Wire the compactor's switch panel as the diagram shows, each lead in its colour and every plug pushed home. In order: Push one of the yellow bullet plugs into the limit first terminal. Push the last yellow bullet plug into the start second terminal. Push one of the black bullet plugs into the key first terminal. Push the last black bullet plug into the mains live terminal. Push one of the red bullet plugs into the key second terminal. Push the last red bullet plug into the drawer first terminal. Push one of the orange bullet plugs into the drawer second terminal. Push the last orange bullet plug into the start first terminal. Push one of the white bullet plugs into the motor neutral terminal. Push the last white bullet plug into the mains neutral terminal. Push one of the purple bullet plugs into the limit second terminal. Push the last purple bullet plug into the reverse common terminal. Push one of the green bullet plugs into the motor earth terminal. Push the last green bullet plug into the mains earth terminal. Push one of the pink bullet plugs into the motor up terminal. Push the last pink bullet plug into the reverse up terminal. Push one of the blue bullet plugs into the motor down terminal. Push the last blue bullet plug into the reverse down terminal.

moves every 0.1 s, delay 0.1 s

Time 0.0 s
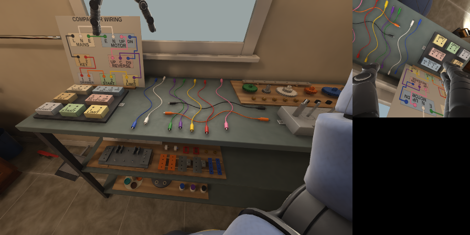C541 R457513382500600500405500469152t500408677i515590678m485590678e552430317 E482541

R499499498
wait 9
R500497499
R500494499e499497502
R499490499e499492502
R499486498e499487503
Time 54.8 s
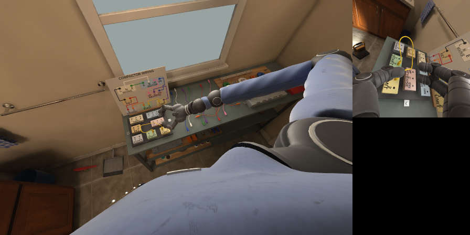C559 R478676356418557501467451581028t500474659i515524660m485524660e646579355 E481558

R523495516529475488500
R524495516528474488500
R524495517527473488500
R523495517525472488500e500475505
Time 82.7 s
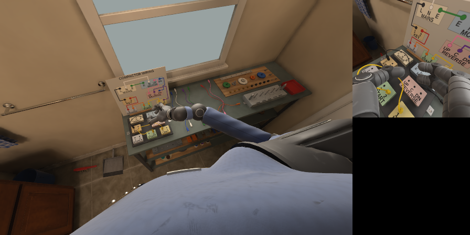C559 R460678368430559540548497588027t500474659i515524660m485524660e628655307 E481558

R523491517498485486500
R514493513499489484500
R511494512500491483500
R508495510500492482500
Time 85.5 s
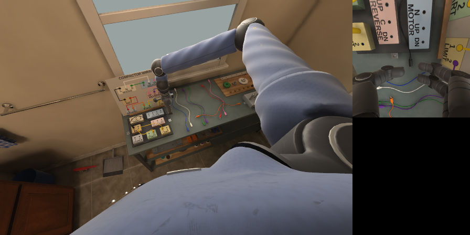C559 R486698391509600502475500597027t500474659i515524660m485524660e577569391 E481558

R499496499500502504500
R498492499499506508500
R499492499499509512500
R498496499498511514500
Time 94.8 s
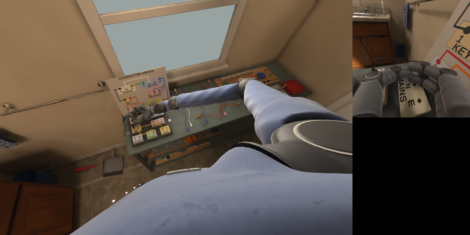C559 R418703375409541493493500600000t500491659i515503658m485504660e595622367 E481558

Rt500512492i500493495m500491494
Rt500514491i500490494m500489493
Rt500509494i500493496m500493496
Rt500503498i500498499m500498499
Rt500500499i500500501m500501500
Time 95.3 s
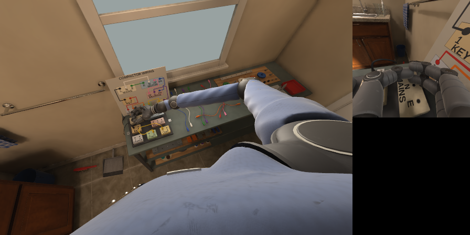C559 R418702375409541493493500600000t500494657i515503658m485503658e596621367 E481558

Rt500499500i500501501m500501500
Rt500498501i500502501m500502501
Rt500498501i500502501
hold
Rt500499500
R499498499
R500494498500499498500t500497500i500504500m500504500
R500488496501497495500t500491501i500511501m500510501
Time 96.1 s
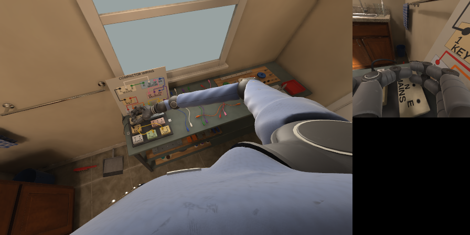C559 R418702375409541493493500600000t500491658i515506659m485506659e596621367 E481558

R499480495503494491500t500488501i500514501m500514501
R497475494505492487500
R491475494508489483500i500506500e475470524
R486479493511486479500t500498500e459473525
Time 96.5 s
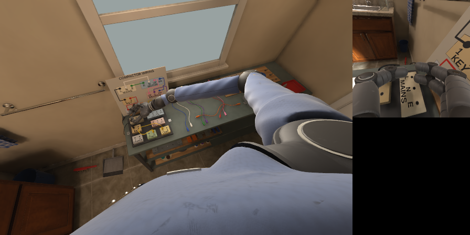C559 R417695373415552489486497599016t500480659i515518660m485518660e593612373 E481558

R480483493513483477500
R477488494513482476500
R476491495512482476500
R478491495511481477500e411449521
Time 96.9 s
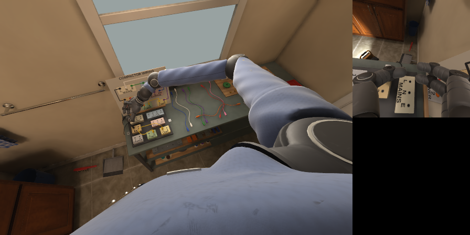C559 R411690370438576484462488592020t500478659i515521660m485521661e571598384 E481558

R480492495509482478500e411450513
R480496497508483479500e411459503
R480501498508484480500e411465495
R481508502509486481500e415475487
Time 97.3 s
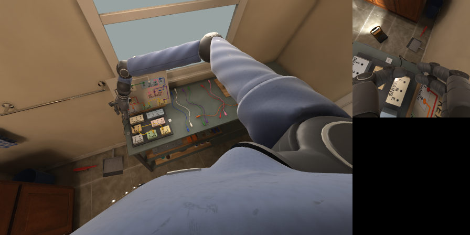C559 R404688369468593483437492577020t500478659i515521660m485521661e536579390 E481558

R484517506510489483500e424485482
R487523509510493487500e438494481
R490527510510495490500e450501481
R494526509508497493500
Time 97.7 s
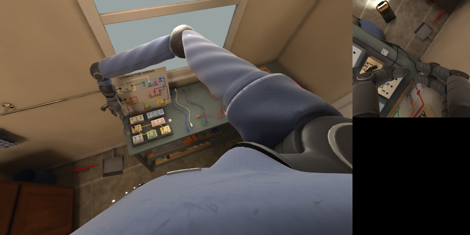C559 R398695372492599492424499565020t500478659i515521660m485521661e507572384 E481558

R496524506505499496500
R498518504503499498500
R499511502
R499505500
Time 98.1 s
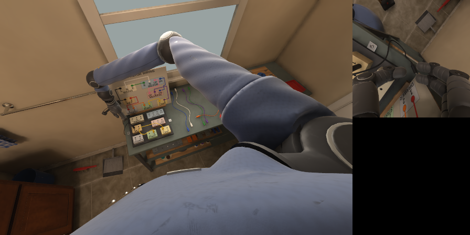C559 R397705376500600499422500562020t500478659i515521660m485521661e497575379 E481558

hold
hold
hold
hold
hold
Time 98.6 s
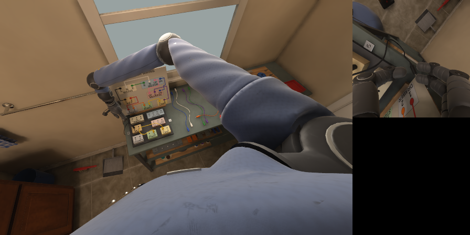C559 R396707376500600500422500562020t500478659i515521660m485521661e496576379 E481558

R501499498
hold
hold
hold
R499500499501501499500t500497500i500504500m500504500
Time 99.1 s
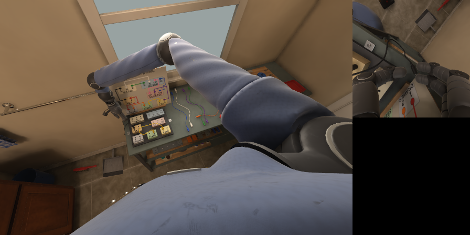C559 R397707376500600500422500562020t500478659i515521660m485521661e496576379 E481558

R499502499502501498500
R498504499503501497500t500497500i500503500
R498505499504502497500
R498504499505502497500
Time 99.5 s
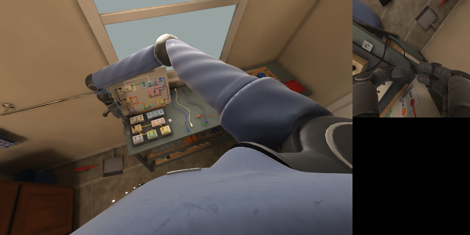C559 R396708376503600503423500563027t500475659i515524660m485524661e493577378 E481558

R498504499504502497500
R499504499502501498500
R500505499
R500505499
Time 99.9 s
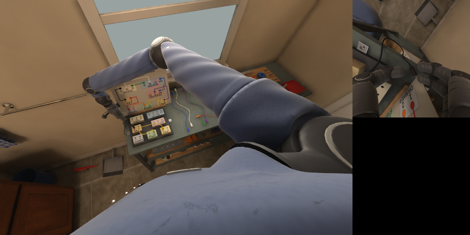C559 R396711376506600507424500565027t500475659i515524660m485524661e489578375 E481558

R500504499
R500504499
R500504499
R499505499
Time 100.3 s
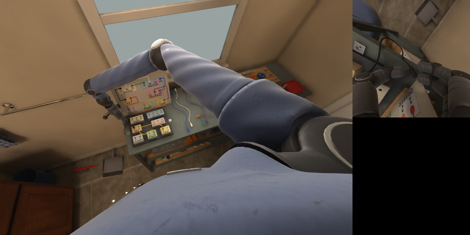C559 R396713376506600507424500565027t500475659i515524660m485524661e489579374 E481558

R499505499
R500504499
R500504499
R500504499e496502497
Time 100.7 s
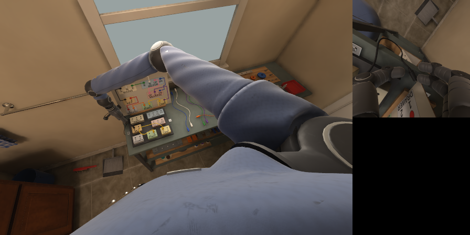C559 R396716377506600507424500565027t500475659i515524660m485524661e488581374 E481558

R501504499m500500499
R500499499
hold
hold
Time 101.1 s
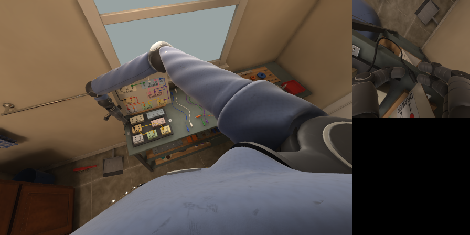C559 R396717377506600507424500565028t500474658i515524660m485524660e487581373 E481558

hold
Rm500499500
hold
Ri500499500
R501499499t500505500i500495500m500495500
hold
Ri500495500m500495500
R500500499t500503500i500495500m500495500
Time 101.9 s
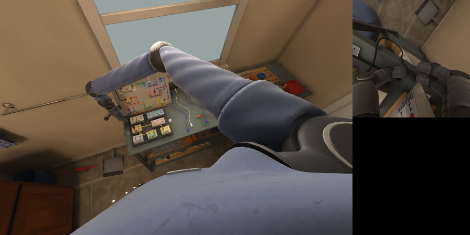C559 R396717376506600507424500565021t500478658i515521660m485522660e488581373 E481558

Ri500495500m500495500
Rt500503500i500495500m500495500
Rt500503501i500495500m500495500
Rt500503501i500495500m500495500
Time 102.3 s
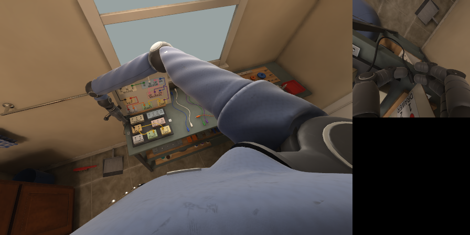C559 R396717376506600507424500565012t500481658i515515660m485516660e488581373 E481558

Rt500500501i500495500m500495500
Rt500498500i500495500m500500499
Rt500504498i500497498m500496498
Rt500512493i500492494m500491494
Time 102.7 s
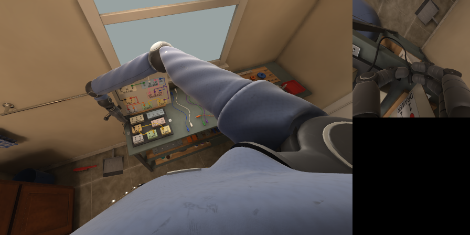C559 R396717377506600507424500565006t500482658i515509660m485513661e487581373 E481558

Rt500518489i500488491m500485492
Rt500514492i500490494m500486493
Rt500510495i500494498m500489496
hold
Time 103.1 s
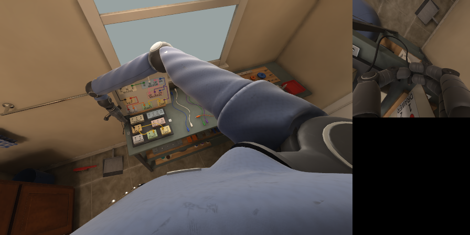C559 R396717376506600507424500565000t500487657i515505657m485512659e488581373 E481558

Rt500511494i500494497m500488495
Rt500512494i500494497
Rt500512493i500493496m500487494
Rt500513492i500492496
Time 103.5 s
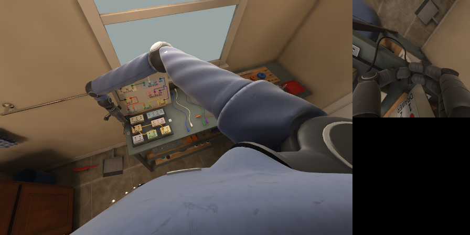C559 R396717376506600507424500565000t500487658i515504658m485512659e487581373 E481558

Rt500515490i500491494m500484492
R500498499t500516490i500490494
R500494499t500518488i500489493m500482491
R501489499i500489493
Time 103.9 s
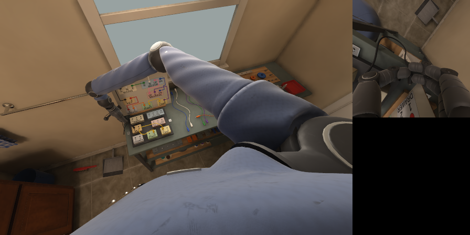C559 R396717376506600507424500565000t500487658i515503658m485512660e488581373 E481558

R501482498500501501500t500519487i500488492m500481490
R503477496500503504500
R506472492499506510500
R510472488497509515500t500520486i500487492m500480489e556492527
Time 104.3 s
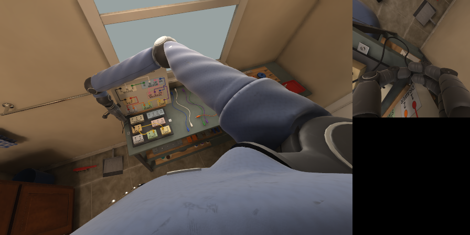C559 R397709375502600507426497567000t500487658i515503658m485512660e492578376 E481558

R513476485496511519500e567496527
R514479483495511521500e572507522
R514480483494512521500e579516517
R513481483492512522500e582522511
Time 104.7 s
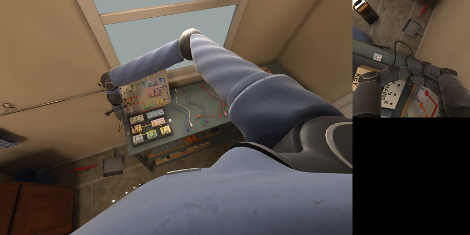C559 R401699369476597504441482578000t500487659i515503658m485511660e518576387 E481558

R513481482491512523500
R514481486490512524500
R515482491488512525500
R515483498486512525500e586539482
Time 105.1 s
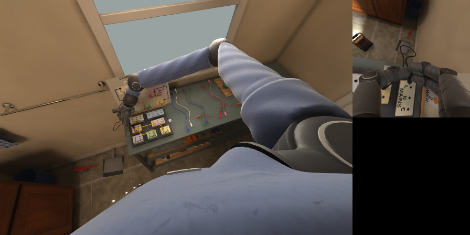C559 R406691364450586500460477589000t500487659i515503658m485511660e552587389 E481558

R515482509484512528500e585539475
R515482519482512530500e581540468
R515487526484510527500e564536468
R512494525487506521500
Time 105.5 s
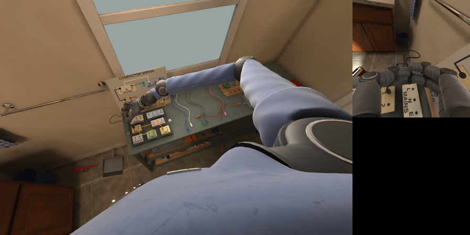C559 R412682369418557494486491599000t500487659i515503658m485511660e585602380 E481558

R507504519491504514500
R502511512495502509500
R498518505
R497521501
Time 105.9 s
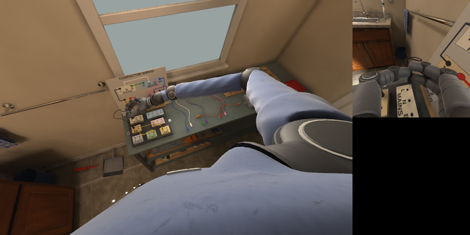C559 R414684377409541492492500600000t500487659i515503658m485511660e596611373 E481558

R497520499e494510497
R498519499e494508498
R498513500
R498508498
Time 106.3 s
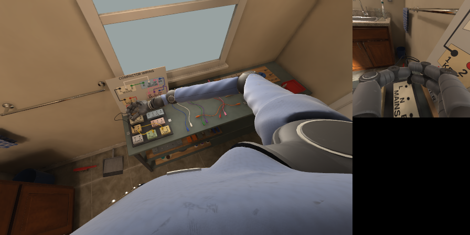C559 R414692377409540493492500600000t500487659i515503658m485511660e594616371 E481558

R499503499
hold
hold
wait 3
R498499498
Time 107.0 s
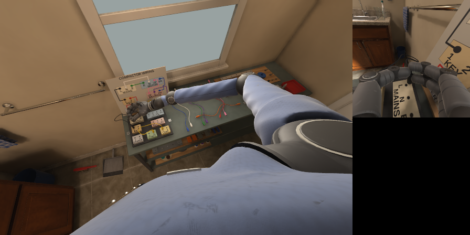C559 R413694377409541493492500600000t500487659i515502658m485511660e593617370 E481558

hold
hold
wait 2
R498501495
R497504492
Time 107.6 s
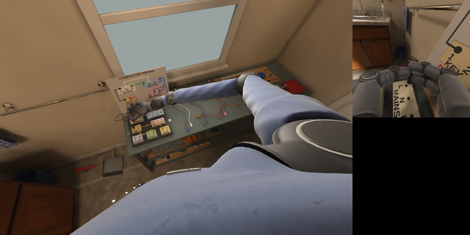C559 R413694377409541493492500600000t500487659i515502658m485511660e593617370 E481558

R497505493
R498504496
R498503498
R497504499
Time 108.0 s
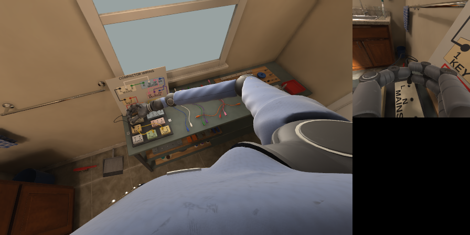C559 R412696375409541493492500600000t500487659i515502658m485511660e592619370 E481558

R497504499
R497504498
R499504499
R502506499
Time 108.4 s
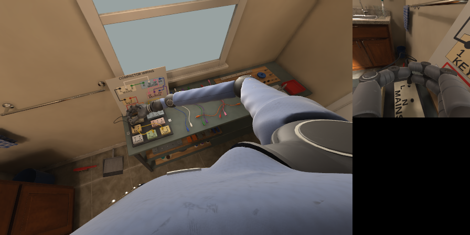C559 R411698375409540493492500600000t500487659i515502658m485511660e590620369 E481558

R507507499
R511508498e508499498
R513511498
R513512499
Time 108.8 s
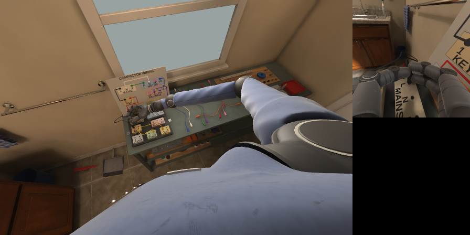C559 R413699375409540493492500600000t500487659i515502658m485511661e592620369 E481558

R511513499
Rt500521485i500487491m500478486
hold
hold
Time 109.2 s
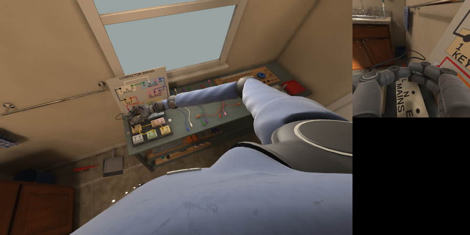C559 R415700375408539493492500600000t500487659i515502658m485512662e593621369 E481558

hold
hold
hold
R504505499
R501501499t500516489i500492494m500484489
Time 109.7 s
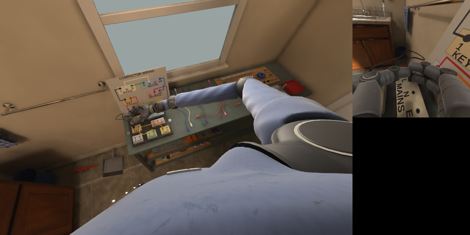C559 R415700375408539493492500600000t500487659i515502658m485512663e593621369 E481558

R500500499t500502497i500507499m500497494
Rt500490499i500519501m500510497
Rt500486501i500521502m500512498
Rt500486502i500517503m500513501
